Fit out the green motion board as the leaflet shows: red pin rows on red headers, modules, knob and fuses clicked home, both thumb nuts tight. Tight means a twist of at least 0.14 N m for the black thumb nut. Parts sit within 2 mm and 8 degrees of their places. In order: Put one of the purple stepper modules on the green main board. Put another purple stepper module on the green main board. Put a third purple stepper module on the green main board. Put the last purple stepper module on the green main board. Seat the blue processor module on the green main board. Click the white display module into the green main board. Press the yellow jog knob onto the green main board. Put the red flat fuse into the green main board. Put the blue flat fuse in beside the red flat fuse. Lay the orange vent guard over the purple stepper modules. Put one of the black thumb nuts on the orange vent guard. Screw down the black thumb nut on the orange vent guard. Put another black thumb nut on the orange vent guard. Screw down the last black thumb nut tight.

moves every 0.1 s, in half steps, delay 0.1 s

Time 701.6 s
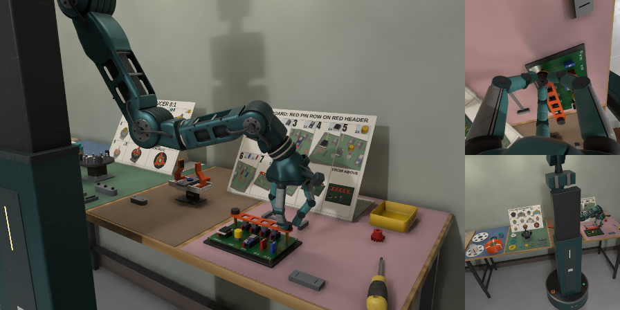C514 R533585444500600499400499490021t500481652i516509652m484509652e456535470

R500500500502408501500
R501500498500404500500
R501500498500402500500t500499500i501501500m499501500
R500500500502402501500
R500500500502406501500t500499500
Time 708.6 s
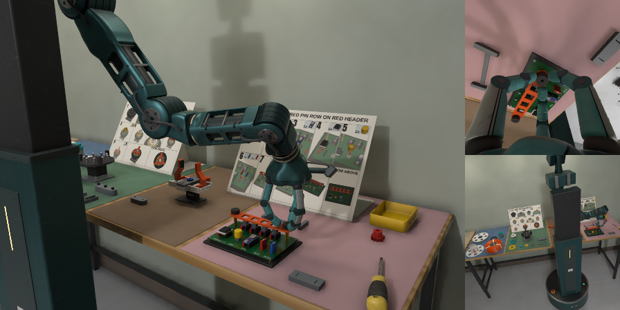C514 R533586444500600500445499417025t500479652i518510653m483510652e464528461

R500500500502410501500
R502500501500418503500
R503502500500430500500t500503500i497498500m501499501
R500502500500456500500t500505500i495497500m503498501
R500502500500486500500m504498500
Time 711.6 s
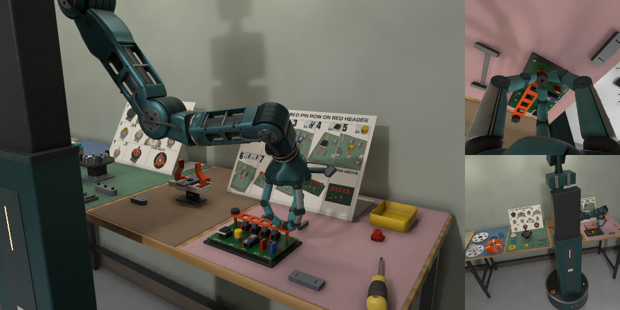C514 R533586444500600499444499417024t500480652i518510652m483510652e464528462

R500500500502410501500
R500502500500416500500
R500502500500428500500t500502500i498499500m502499500
R502502501502456501500t500504500i496498500m503498500
hold
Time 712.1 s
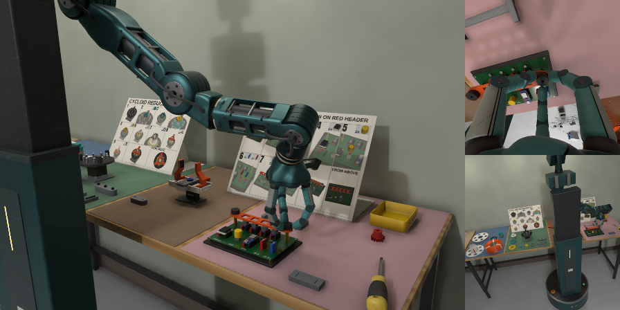C514 R533586444500600500516500401023t500480652i517510652m483510652e478514456

R500500500500498500500t500504500i496498500m504498500
Rt500501499i496498498m503498499
Rt500506497i490494495m509495496
Rt500511494i484491490m514492491
R500500500500504500500t500512494i483490490m515491491
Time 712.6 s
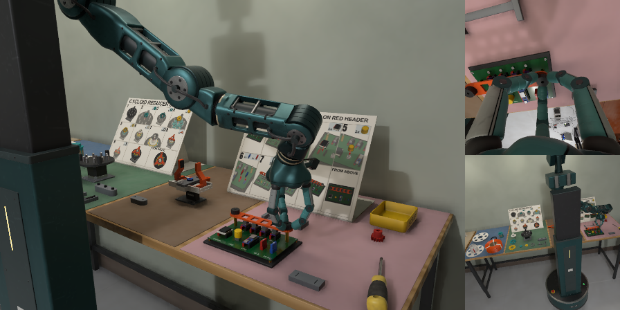C514 R533586444500600500519500402018t500483652i515509652m486508652e480511455

R500500500500526500500t500510496i486492492m512493493
R500498500500550500500t500507497i489494494m509495495
R500498500498564499500
R500498500498572499500
R500498500500578500500
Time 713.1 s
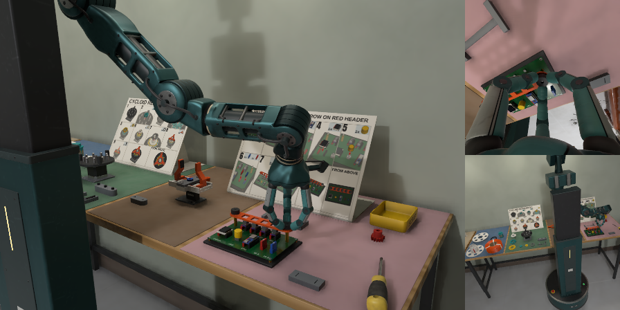C514 R533586444499600500481500402017t500483652i514508652m486508652e474519457

R498498499501580498500
R497498500500582497500t500509496i488493494m511493494
R499498502498584499500t500508497i490494495m510494495
R500498500500582500500t500509496i488492493m511493494
R500498500500582500500t500510495i486491492m513492493
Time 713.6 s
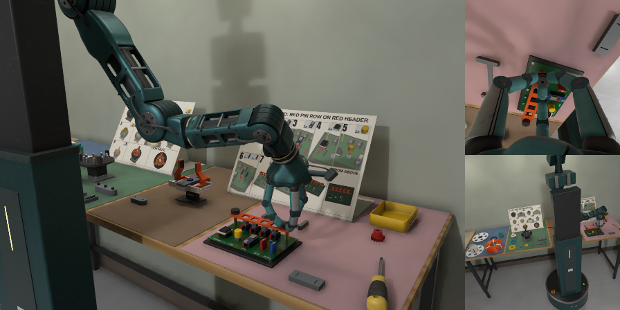C514 R533587444500600500418500442017t500483652i514508652m486508652e461531463

R500498500498578499500t500512494i485490491m514491491
R499498502498574499500m514491491
R499498502500570500500m514491491
R500498500500560500500t500509496i489493494m511493494
R500496500500536500500t500503499i496497498m504498498
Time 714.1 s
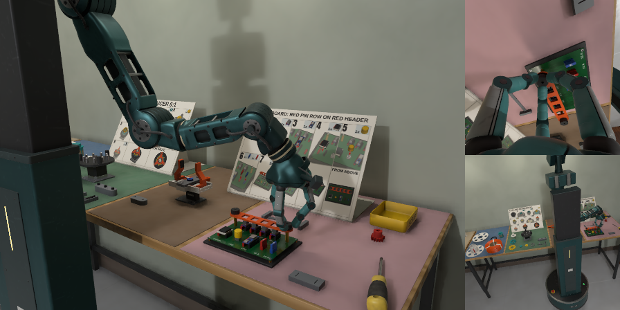C514 R533587444500600500400499508016t500483651i514508652m486508651e455536470

R500496500500510500500t500499500i501500500m499500500
R500496500500474500500t500499500m499501500
R498494499500442500500t500498500i501501500m499501500
R497496500500422500500
R497500500500412500500m499500500
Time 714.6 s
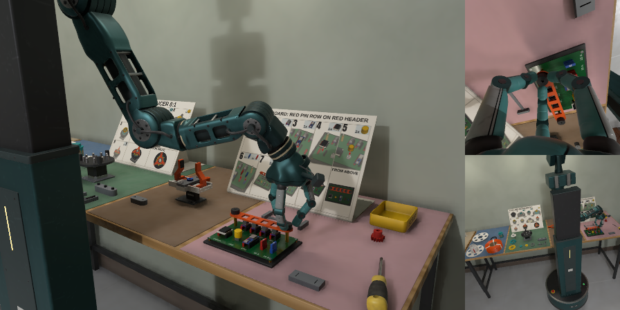C514 R533586444500600500401500490021t500481652i516509652m484509652e456535470

R500502500500408500500
R501500498502404501500i502501500
R501500498502402501500
R500500500500404500500
R500500500500408500500m499500500
